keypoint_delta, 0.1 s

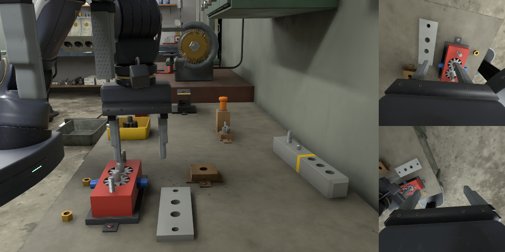R -114 40 316, 0 100 0, -26 0 -97, 110. L -88 200 516, 0 100 0, -99 0 -13, 66. Camera 313, 0 28 96, 100 1 0

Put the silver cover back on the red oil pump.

R501500500 L550522485485500505514500496
